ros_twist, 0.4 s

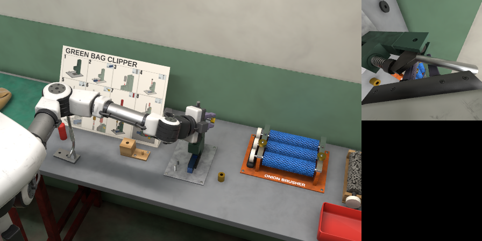R 872 -212 182, 89 -14 -43, 45 14 88, 26. Base. Camera -159 -794 1291, 60 41 -69, 57 -82 1

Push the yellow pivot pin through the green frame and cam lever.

twist: {linear: {x: 0.016, y: -0.046, z: -0.014}, angular: {x: 0.30, y: -0.04, z: 0.54}}
gripper: {position: 0.026}
cmd_vel: {linear: {x: 0.000, y: 0.000}, angular: {z: 0.000}}
